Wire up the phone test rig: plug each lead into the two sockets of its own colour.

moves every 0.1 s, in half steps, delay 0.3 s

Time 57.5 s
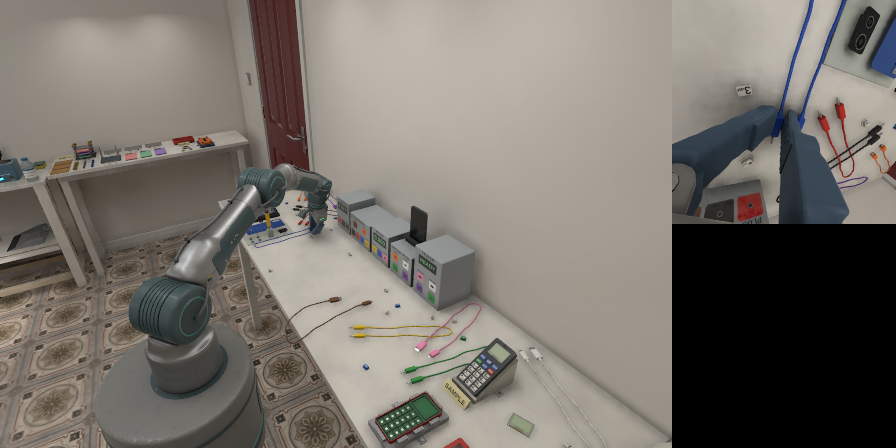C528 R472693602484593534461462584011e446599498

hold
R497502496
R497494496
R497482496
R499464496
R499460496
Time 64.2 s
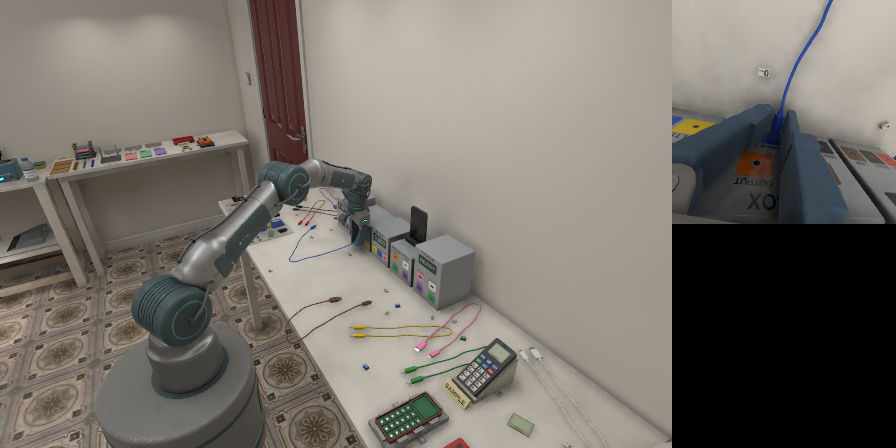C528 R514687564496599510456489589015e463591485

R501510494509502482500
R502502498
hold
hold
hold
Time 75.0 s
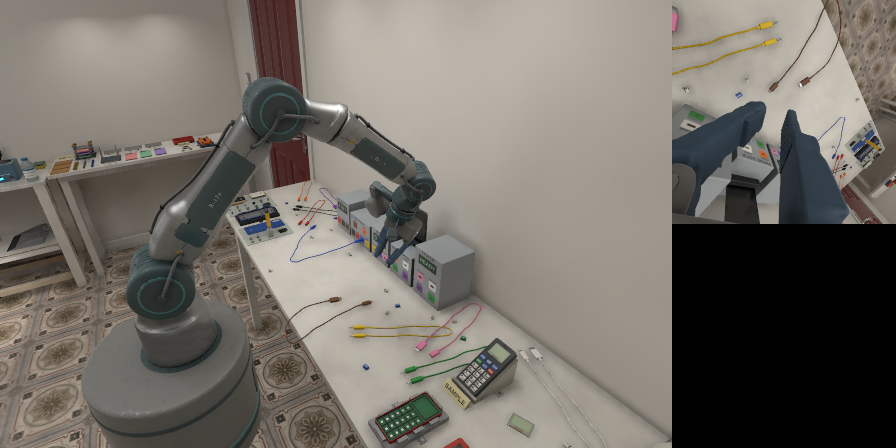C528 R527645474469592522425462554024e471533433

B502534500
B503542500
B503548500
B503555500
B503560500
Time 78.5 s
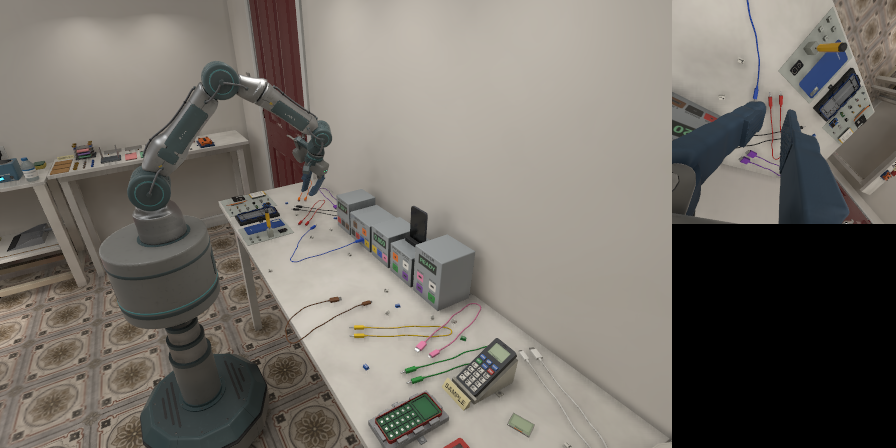C528 R467650602469592522425462554024e413536562

R505588503
R503578504
R501560504
R499546504
R498524502
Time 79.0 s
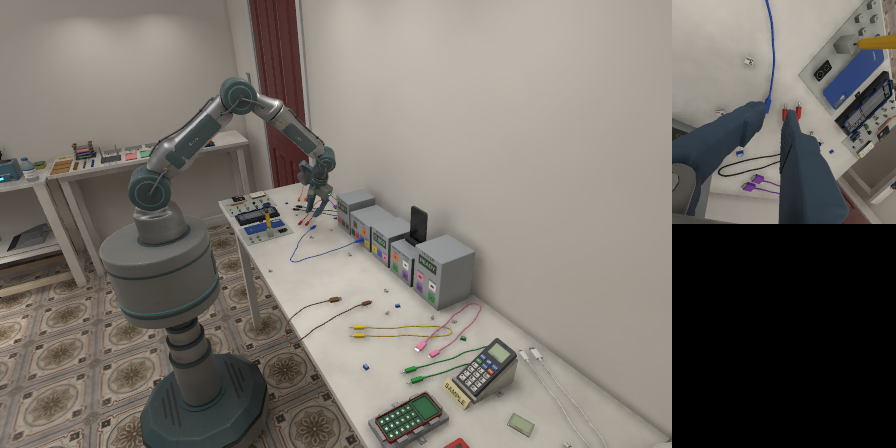C528 R469674603469592522424462553024e424548566

hold
hold
hold
hold
R495514507500500500487
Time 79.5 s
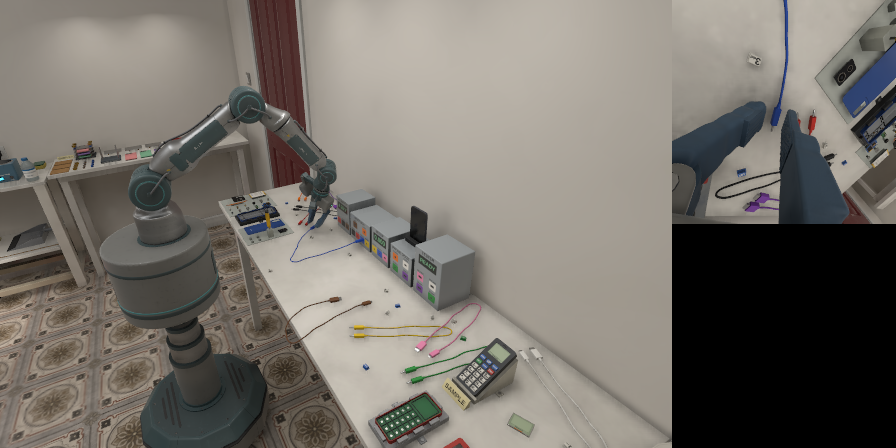C528 R469684604469593522424462553024e428555568

R492532512
R490536512500502500500
R493528507
R493518505
R494516503
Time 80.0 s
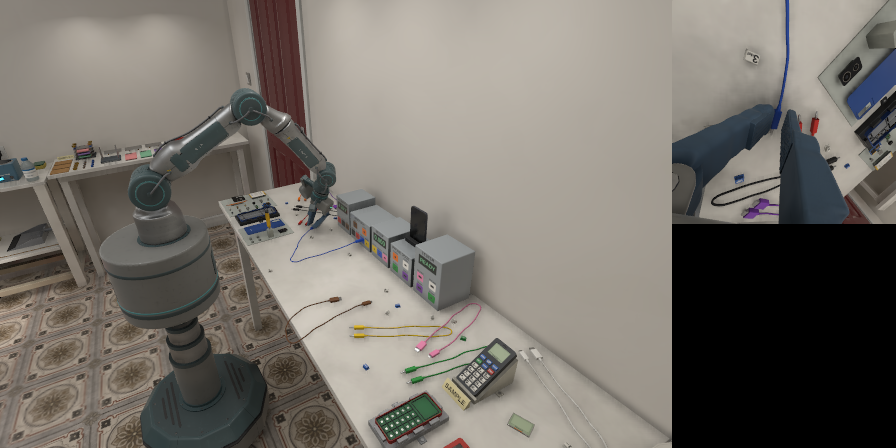C528 R468689606469593522424462553011e429557569

R496512503
R498510500
hold
hold
R498508500500500500496
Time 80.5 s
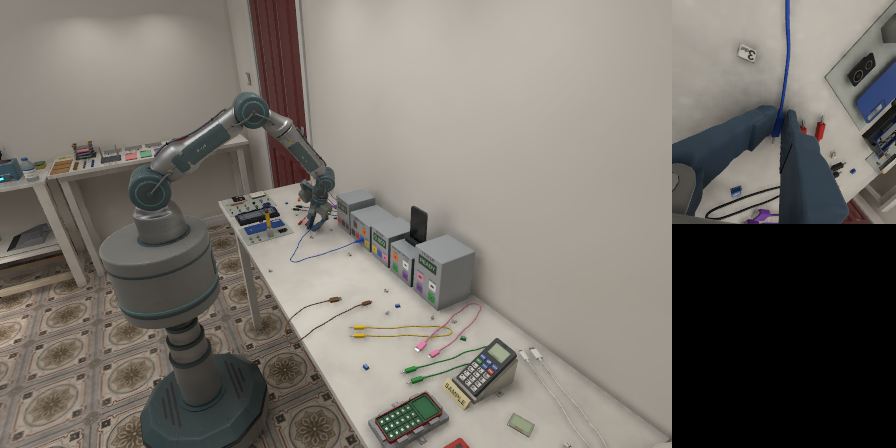C528 R467693607469593522425462554011e430560570

hold
hold
hold
hold
R498508500500500498500
hold
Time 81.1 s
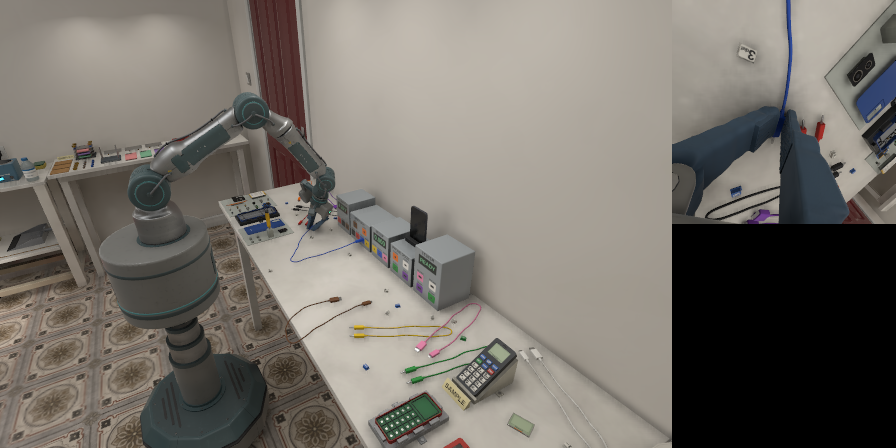C528 R467693607469592522425462554008e430560570

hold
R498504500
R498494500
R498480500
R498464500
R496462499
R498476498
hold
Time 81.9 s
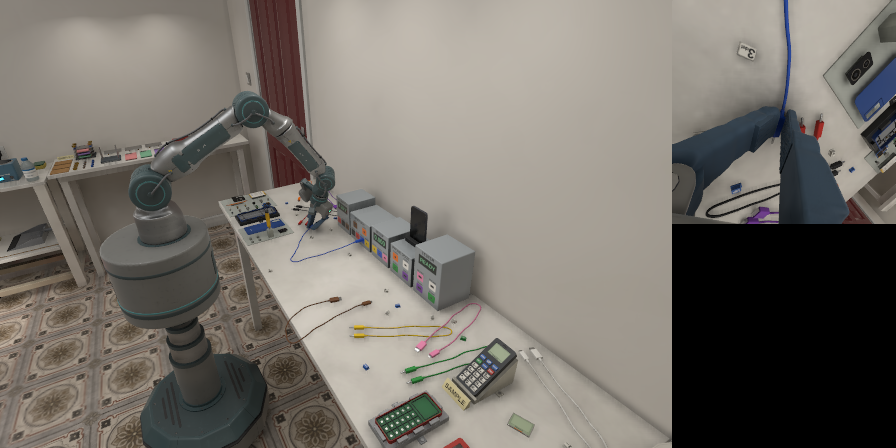C528 R468691607469593522425462554008e430559570

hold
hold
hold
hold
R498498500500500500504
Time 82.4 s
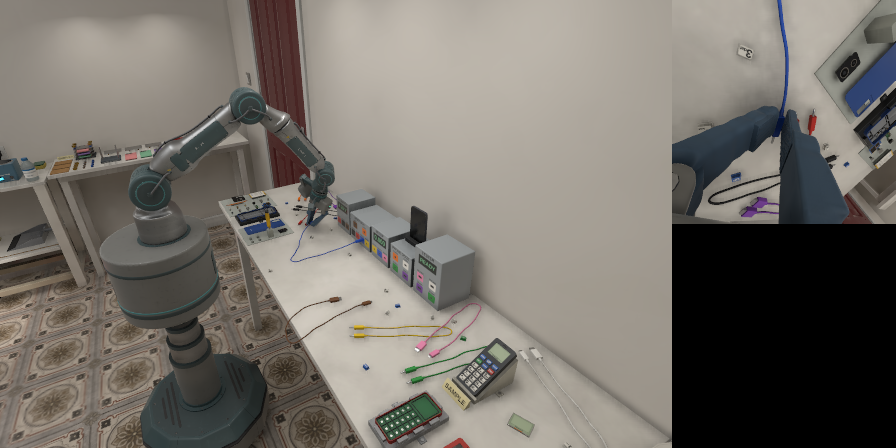C528 R468687607469593522425462554009e428556570

R498496498500498500520
R503486491500494500500
R509478484500492500500
R508480486500494500500
R501490494500496500500
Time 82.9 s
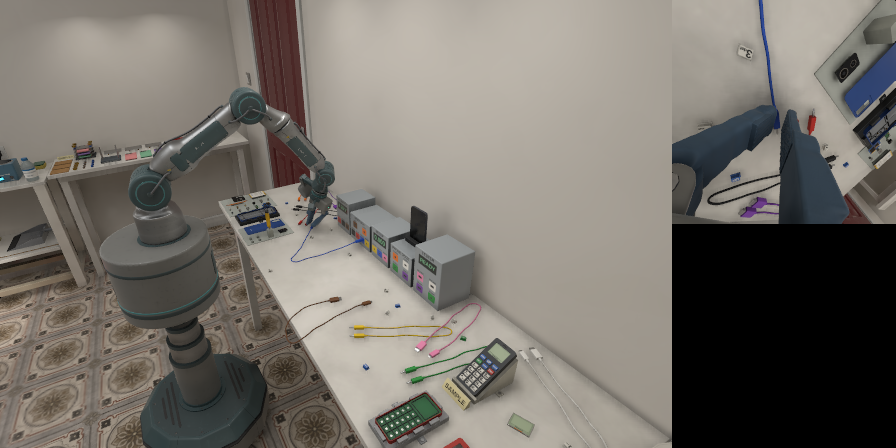C528 R467687607469593522424462553022e428556570

R498498500
hold
hold
R496502503500482500487
R495506507500464500500
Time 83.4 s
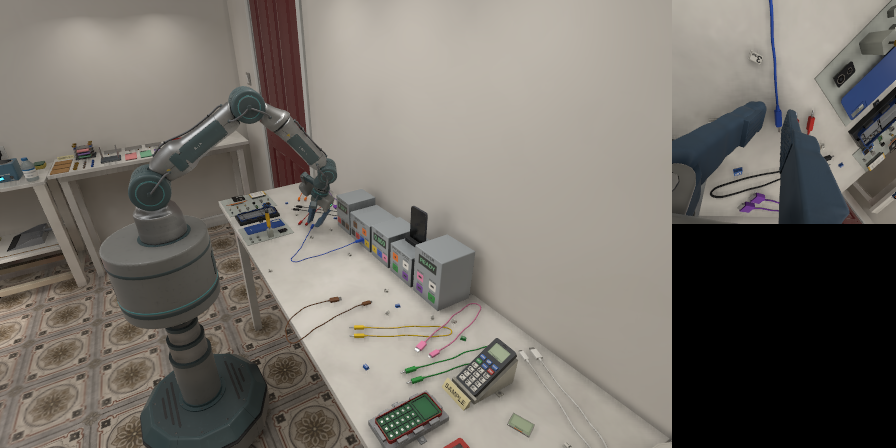C528 R469684605468593520422462550024e428555568

R494510511500454500500
R494512511500456500500
R493514507500472500500
R492518503500488500500
R492520501
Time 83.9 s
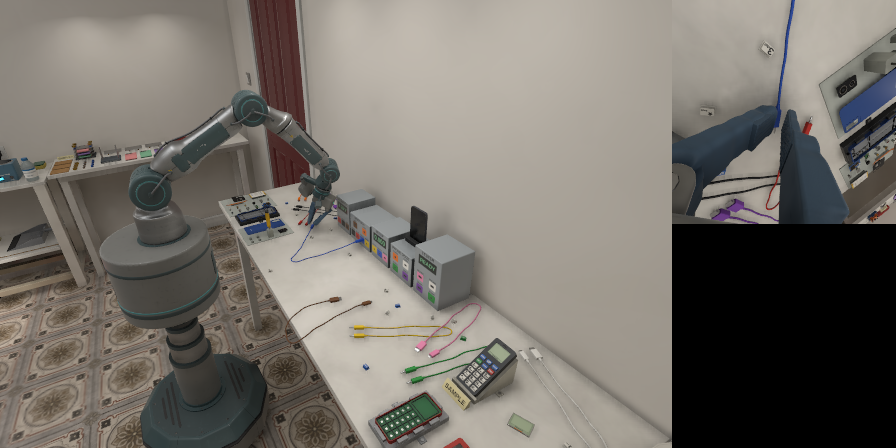C528 R469686606464593512413462530011e429558572

R492520503
R492520503
R492518501
R494512501
R496508501
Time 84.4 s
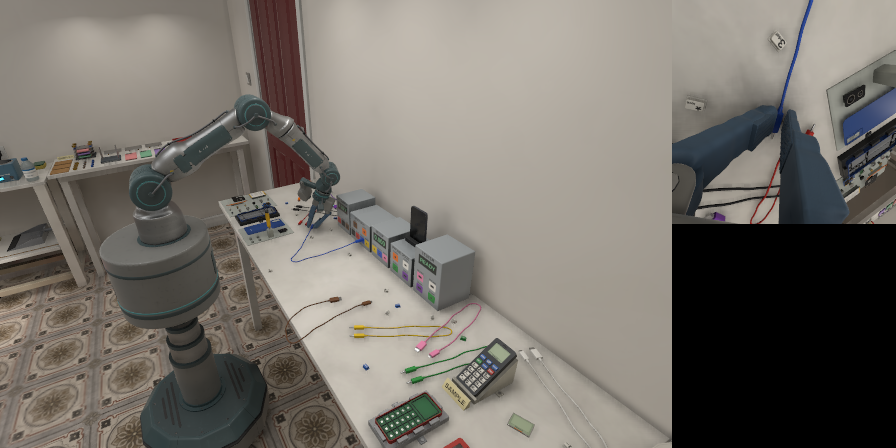C528 R467691607463592509410462522011e430562575

R496510501
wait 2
R496510501500500498496
hold
R496510501500500500497
hold
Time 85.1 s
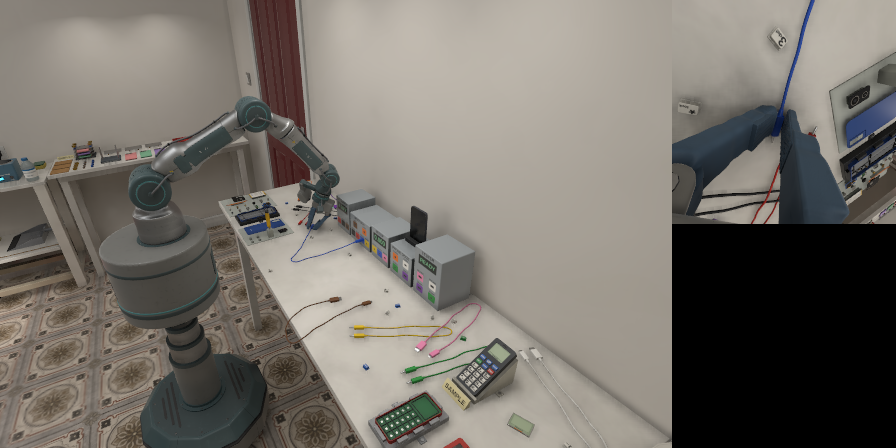C528 R467693608463592509410462523011e430564575

hold
hold
R496504501500500498497
R496496501
R496480501
R496464501
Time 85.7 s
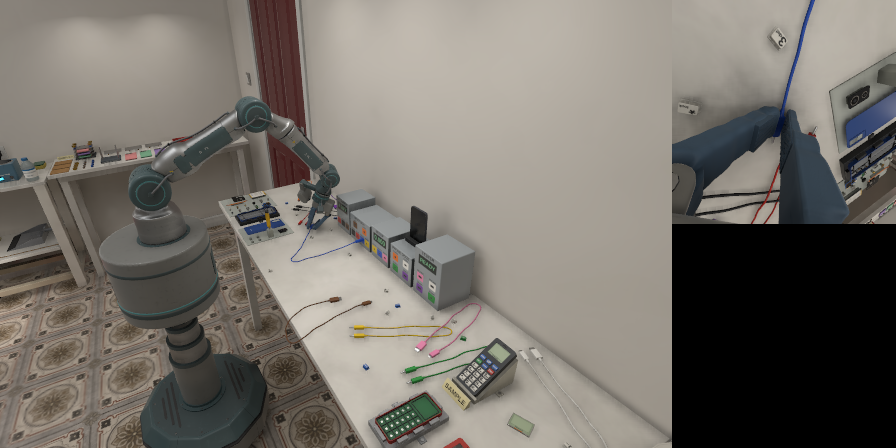C528 R467693607463592509410462523008e431564575

R498460498
hold
hold
hold
hold
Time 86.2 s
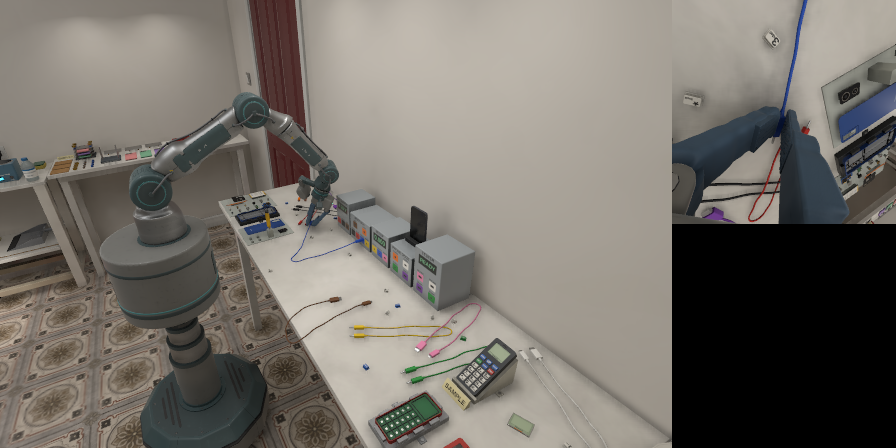C528 R466688608464593509410462523007e428560575

R499468492500504500500
R503438481500508498500
R510408464499516496500
R513402447499522494500
R522398429497530494500
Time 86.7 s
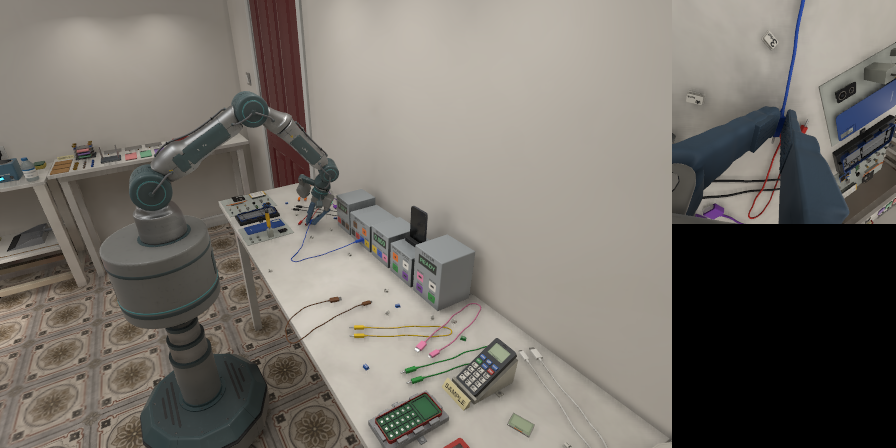C528 R467686607463593509410462523007e428559574

R529402418497534492500
R534408413495538493500
R534416411495538493500
R535430405495538493500
R535446399494538491500
